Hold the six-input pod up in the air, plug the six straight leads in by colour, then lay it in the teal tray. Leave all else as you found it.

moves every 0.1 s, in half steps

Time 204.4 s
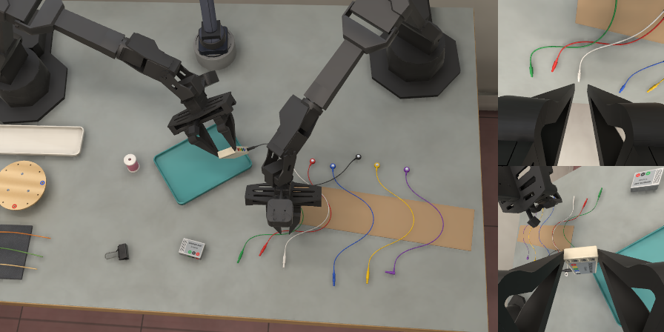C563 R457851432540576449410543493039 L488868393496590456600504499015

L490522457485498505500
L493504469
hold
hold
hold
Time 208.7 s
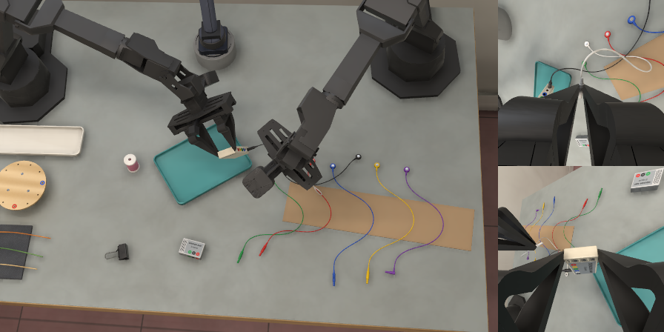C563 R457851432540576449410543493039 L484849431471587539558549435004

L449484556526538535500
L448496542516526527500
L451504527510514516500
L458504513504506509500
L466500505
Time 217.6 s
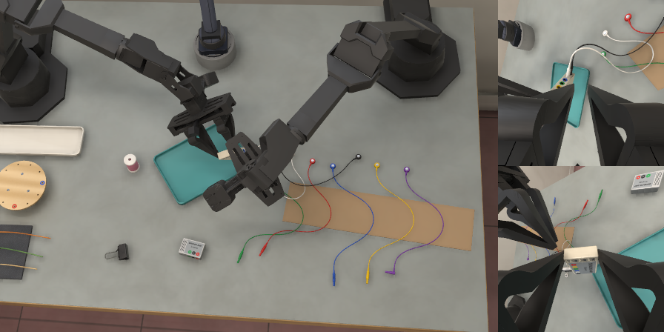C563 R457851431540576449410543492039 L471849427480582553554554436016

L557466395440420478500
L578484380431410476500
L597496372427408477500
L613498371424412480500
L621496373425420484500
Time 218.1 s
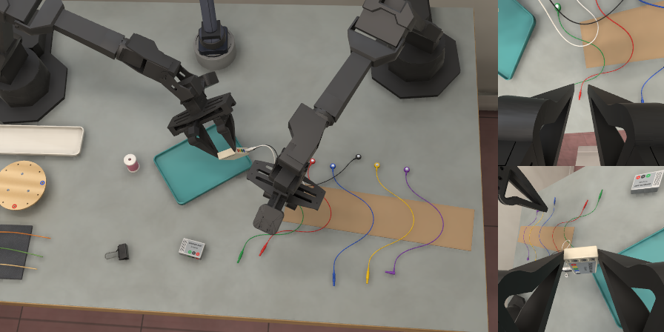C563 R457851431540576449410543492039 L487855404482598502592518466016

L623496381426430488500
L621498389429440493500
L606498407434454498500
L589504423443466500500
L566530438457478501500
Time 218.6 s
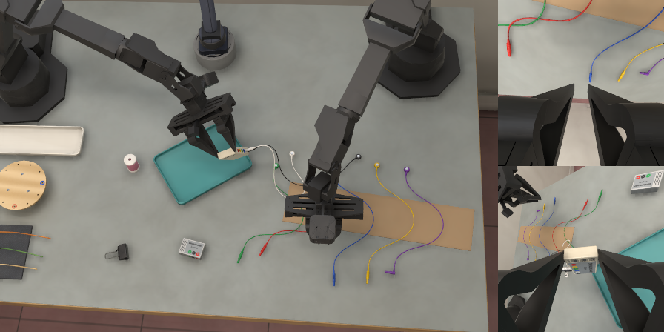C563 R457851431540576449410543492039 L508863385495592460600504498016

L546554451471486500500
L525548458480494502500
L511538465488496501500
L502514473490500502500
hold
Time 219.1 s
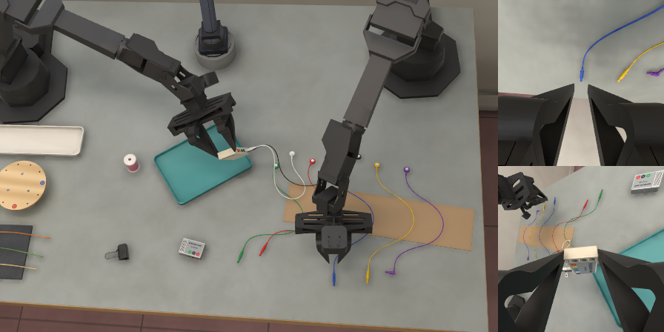C563 R457851431540576449410543492039 L512872379497587451600505502016

hold
hold
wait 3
L501498487
L500508482498502498500
L500522473
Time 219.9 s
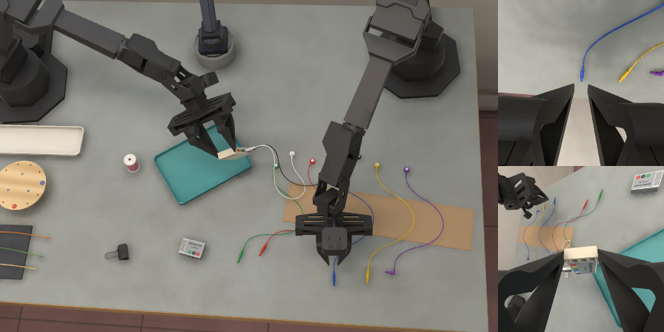C563 R457851431540576449410543492039 L512873378496587450600505502016

L499528466
L498528464
L499524467
L498514472495498503500
L497506478
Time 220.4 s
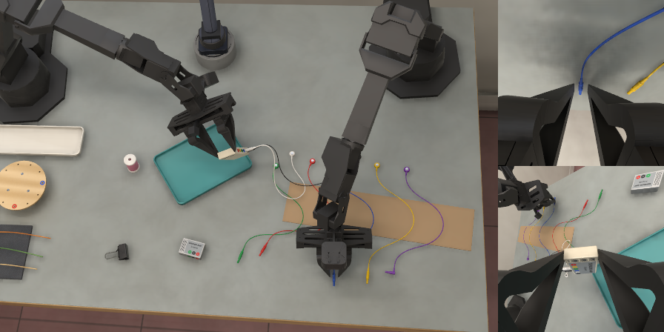C563 R457851431540576449410543492039 L512881375497587451600504501016

hold
L499496486494500501484
L499496488496500501500
hold
hold
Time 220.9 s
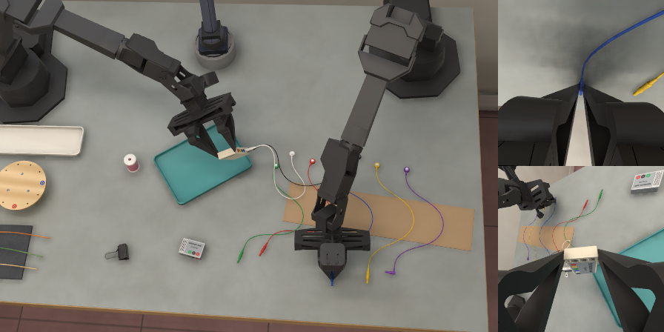C563 R457851431540576449410543492039 L511882374496587450600505501004

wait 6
L502466500496500501500
L500434508494502501500
L498402521
L494370530495504503500
L479344535495506505500
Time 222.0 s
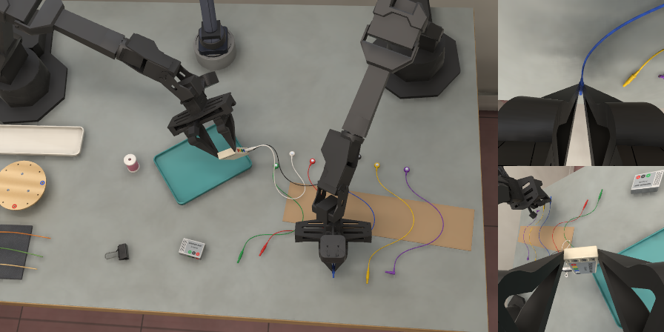C563 R457851431540576449410543492039 L512874377497587451600504500004

L469340544499512506500
L464360559510518506500
L460380570518528506500
L452396588530538508500
L444408607539550510500
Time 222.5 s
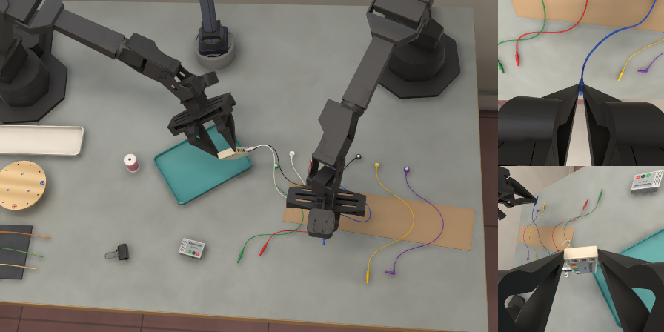C563 R457851431540576449410543492039 L506859391490594468599505484004

L430426620550562513500
L422442630558572520500
L417440633559580528500
L417436635559584534500
L422438630558584540500
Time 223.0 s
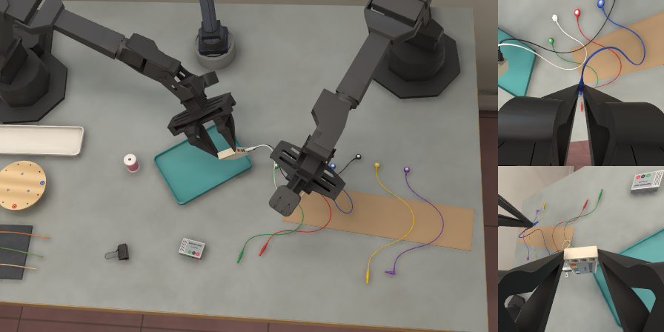C563 R457851431540576449410543492039 L493851417474595518577531445004

L428442620553580544500
L431456605544570541500
L431472587535558537500
L429490567525540529500
L430502546515526521500
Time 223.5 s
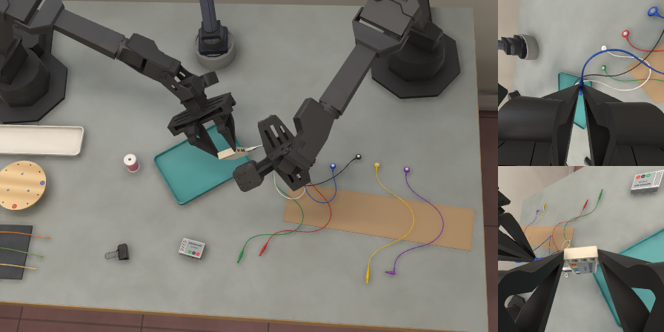C563 R457851431540576449410543492039 L480847435468578554540563433004

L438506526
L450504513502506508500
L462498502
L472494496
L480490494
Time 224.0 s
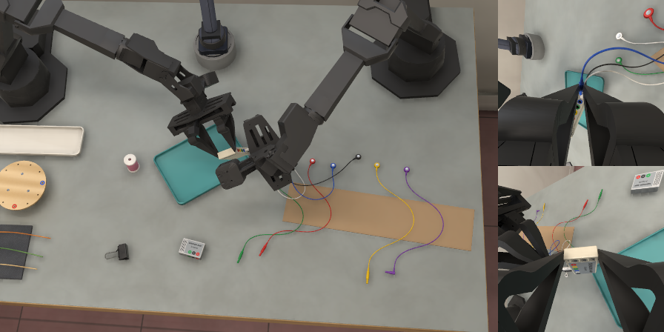C563 R457851431540576449410543492039 L473850438469575558536566434004

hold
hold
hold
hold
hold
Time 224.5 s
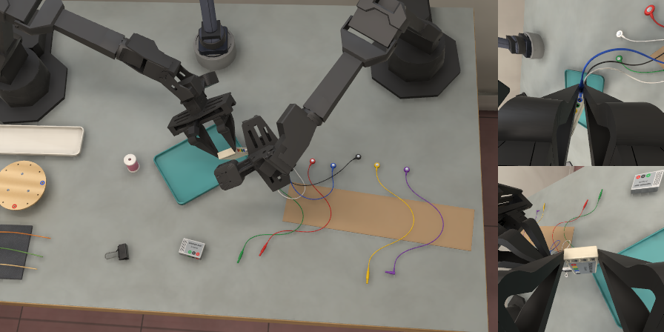C563 R457851431540576449410543492039 L472850438468575558536566434004

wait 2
L487490499
L481492498
L475494499
L475494497
L477492497
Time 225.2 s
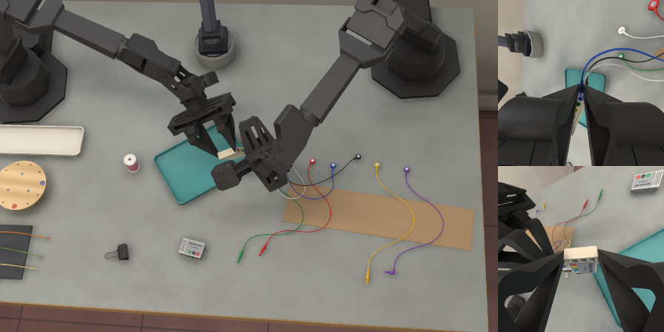C563 R457851431540576449410543492039 L471851438469575558536566434004

L481492496
L483490498
L485490499
L485490499
L485490499
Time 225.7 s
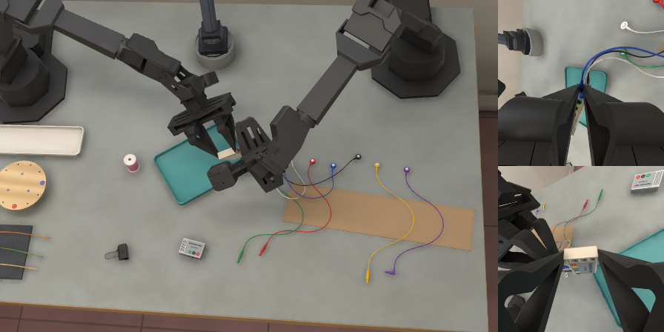C563 R457851431540576449410543492039 L469851438469575558536566434004

hold
hold
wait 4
L492488493
L494490489
L495490489
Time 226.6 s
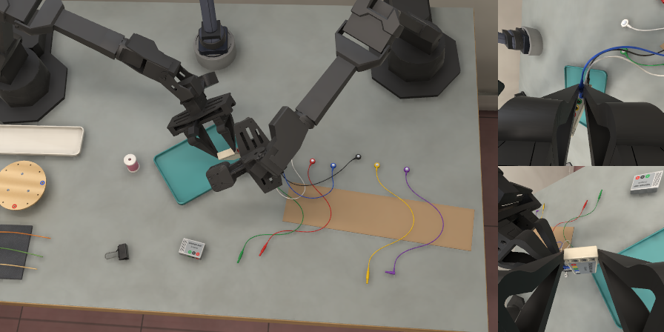C563 R456851431540576449410542492039 L468852438468575558536566434004

L495490489
L496490491
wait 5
R508468507 L492488493497500505500
R510468508498498492500 L489490494
R512466510498498490500 L485490497
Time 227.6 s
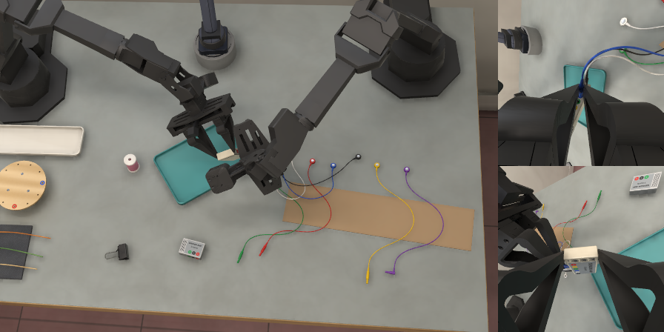C563 R456851431540576449410542492039 L468852437468575558536566434004

R515462513 L483490498497500507500
R518458517499498488500 L480490500
R520456518499498486500 L476490501499500506500
R523452520498496484500 L472490502
R526450523 L470490505
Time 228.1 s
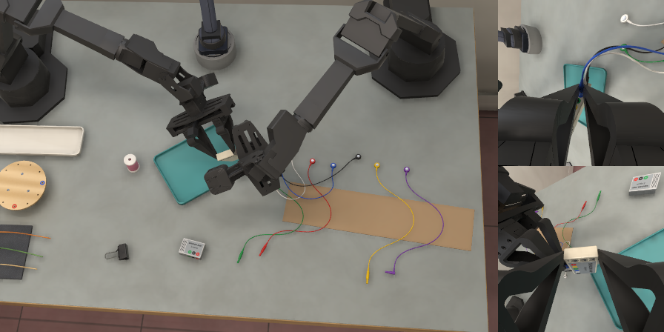C563 R456851430539576449409542493039 L467853437468575558535566434004

R528448525 L471490506
L473488508498500509500
R523454520499496486500 L483484506497500507500
R518462515499498488500 L492476502495500507500
R512466510498498490500 L500466502493500506500
R508470507498498492500 L504456501489500506500
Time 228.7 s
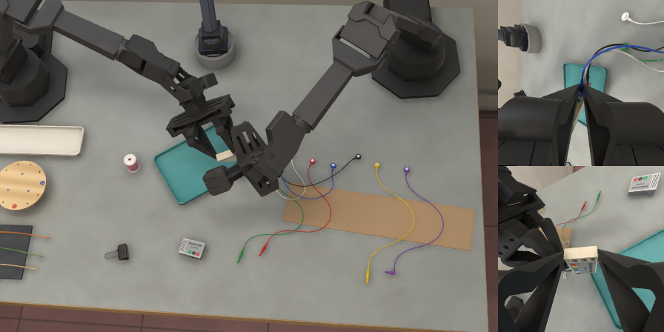C563 R456851430539576449409542492039 L467853437468575558536566434004

L507454503
L506454501
R503472505499500494500
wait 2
R508466508498500492500 L492474500495500507500
R513460513498498490500 L484488500498500509500
R518454517499498486500 L478492501500500508500
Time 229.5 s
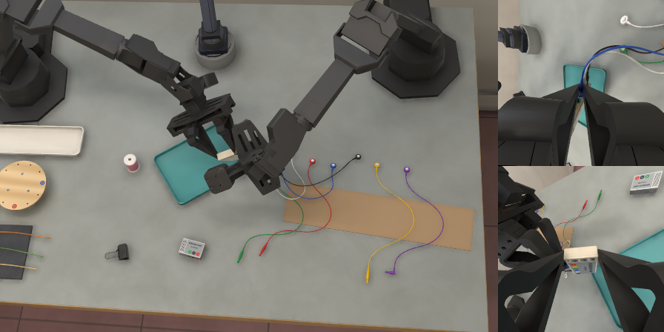C563 R456851431540576449410542492039 L467853437469576558536565434004

R523450521 L474494502
R526448523500498482500 L472494504500500508500
R526446525502500479500 L472492504
R528446526501502477500
R528444526
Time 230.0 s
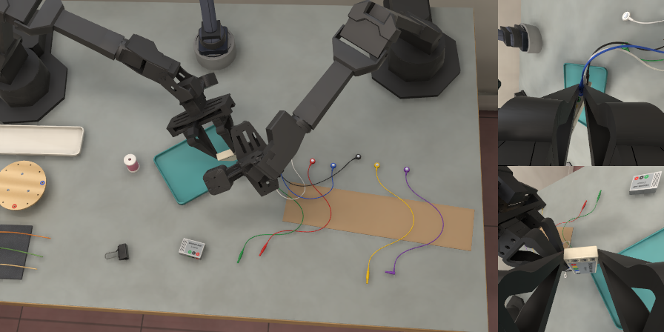C563 R456851431540576449410542492039 L466853437468575558535566434004

L477490505499498506500
R528446526498496482500 L477490507501496504500
R528446526497492486500 L477490507499498504500
R528446526495490487500
R528446526494488489500 L479488505498502509500
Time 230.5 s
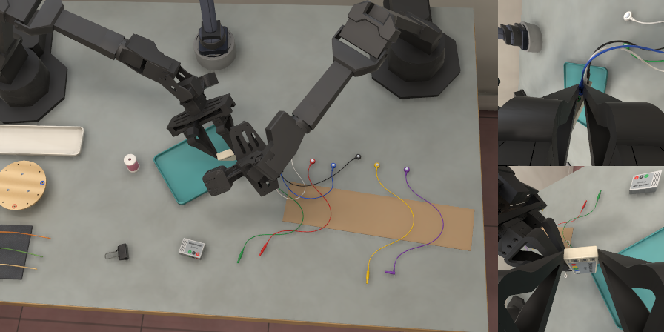C563 R456851431540576449410542492039 L466853437468575558537567435004

L478488503496504509500
R528446525497492484500 L478488503496504511500
R528448525498496482500 L479488505494506511500
R528446525500498482500
R528448525502500481500 L480486504496502509500
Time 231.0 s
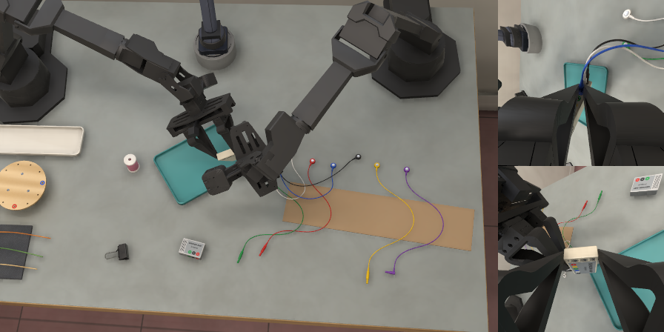C563 R456851431540576449409541491039 L466854437468575558534567434004

R521454520500500484500 L488480501495500505500
R516460515501502485500 L495472497495498503500
R510464510500502490500 L502460498493498504500
R508468507 L506448499491498506500
R508468507498500492500 L506446499
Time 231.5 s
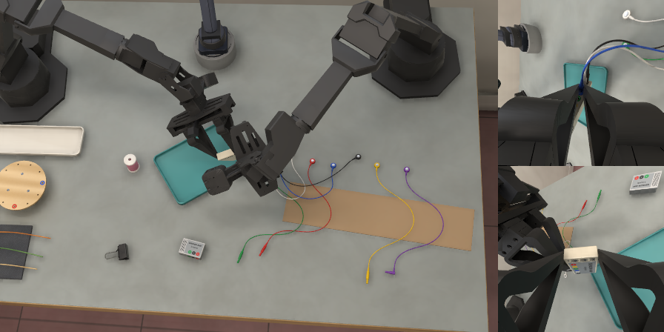C563 R456851431540576449410542493039 L466853437468575558535566434004

R505470505 L508446498
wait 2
R503470503
hold
L503448497492498508511
hold
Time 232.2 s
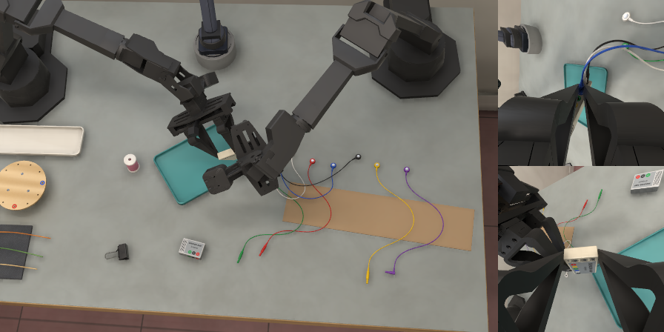C563 R457851431540576449410543492039 L467853437468575558535566434010

R503470505 L503454497
L501472494495498503500
L498482490498498500500
L500472482
R502470502 L503456475
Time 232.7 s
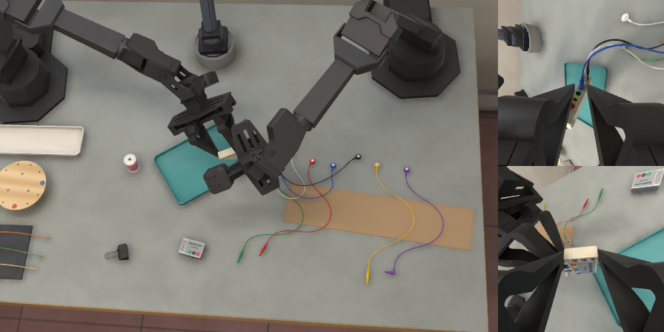C563 R457851432540576449410543492039 L467851436468575557536566434015

L511430467490496502500
L516410462482488500500
L515428458471476490500
L510452453463462482500
L502476436450446476500
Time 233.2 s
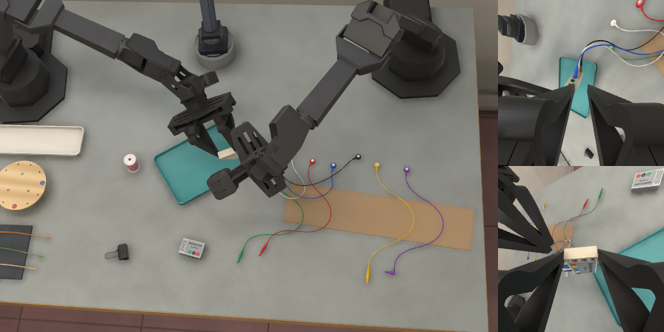C563 R457851432540576449410543492039 L469846429469582548548557434015

L497498421441434474500
L498510406433428476500
L500516398428428479500
L499534394427434485500
L496552397430444489500
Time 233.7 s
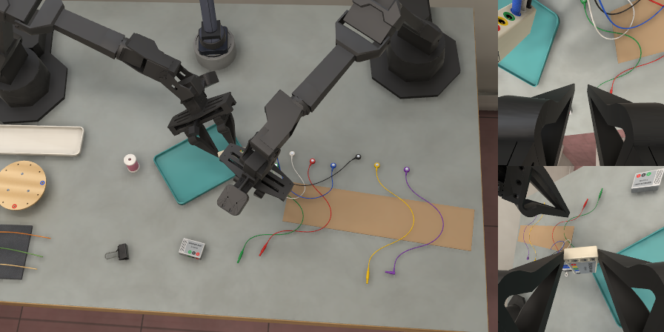C563 R457851432540576449410543492039 L470856411477597499585520452015

L487550405436456496500
L479548416441468503500
L471558435454480504500
L468558448464490506500
L472542455475494508500
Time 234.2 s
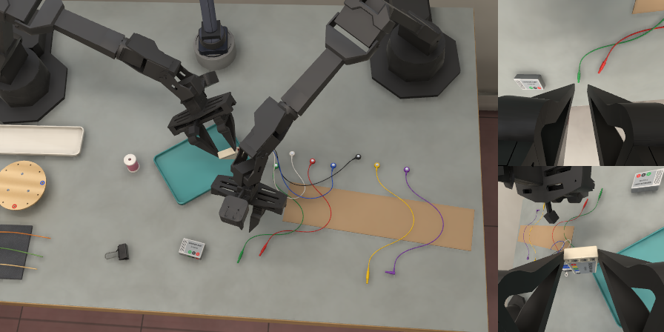C563 R457851432540576449410543492039 L467867396483591462595505469015

L477522460481498508500
L485502470
hold
L492480483
hold
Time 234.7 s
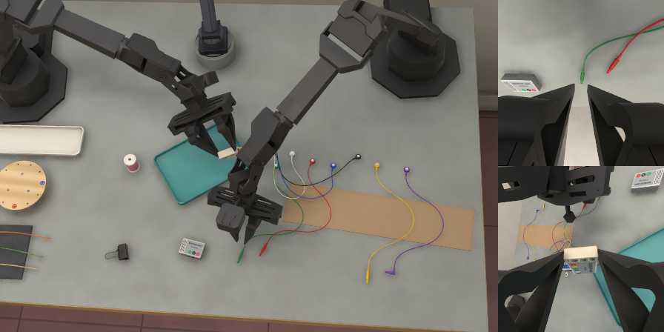C563 R457851432540576449410543492039 L464873392481587455595505470015

hold
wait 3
L492488483
L491500479
L492514473495502505500
L493524469
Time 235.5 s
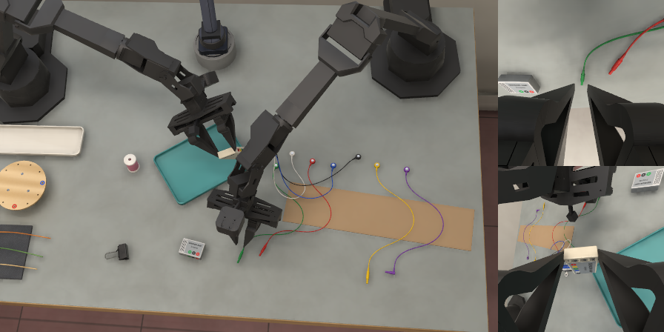C563 R457851432540576449410543492039 L464876391481587455595505470015

L493522469
L494514471
L492502475495500503500
L491492479495500503485
hold
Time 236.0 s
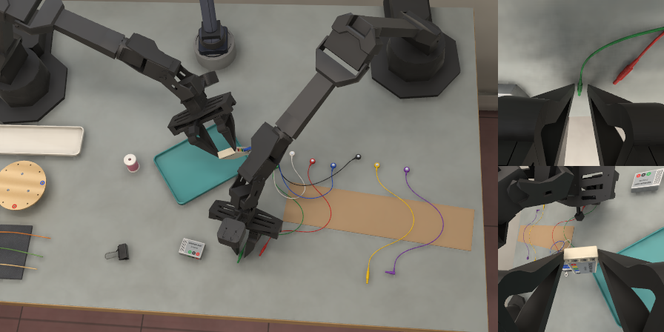C563 R457851432540576449410543492039 L464882387481587454595505469013

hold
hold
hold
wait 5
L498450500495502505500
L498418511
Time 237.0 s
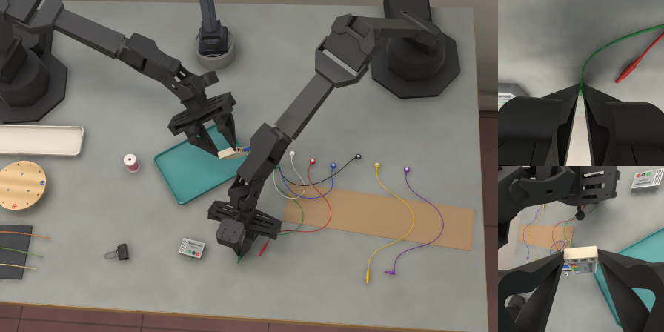C563 R457851432540576449410543492039 L463882387480587454595505469004

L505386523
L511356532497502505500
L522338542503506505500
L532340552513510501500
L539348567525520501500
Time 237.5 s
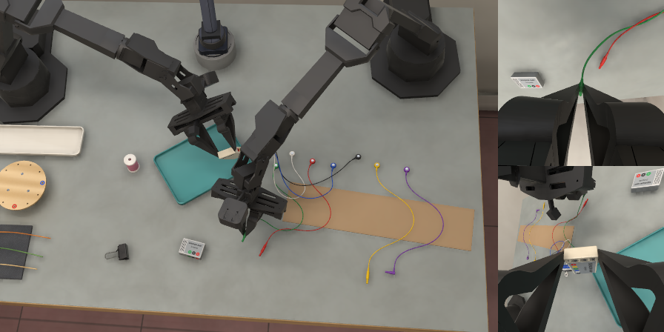C563 R457851432540576449410543492039 L467865395481590461594505465004

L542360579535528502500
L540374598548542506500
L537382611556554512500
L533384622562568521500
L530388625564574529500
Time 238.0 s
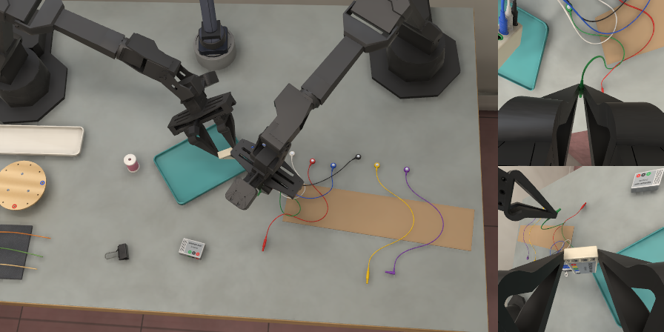C563 R457851432540576449410543492039 L475853414477597501580520444004

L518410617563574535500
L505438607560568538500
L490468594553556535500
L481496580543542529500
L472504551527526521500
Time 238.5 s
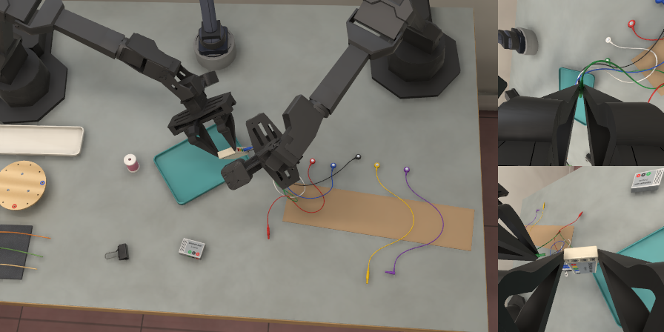C563 R457851432540576449410543492039 L476846435469579553541561432004

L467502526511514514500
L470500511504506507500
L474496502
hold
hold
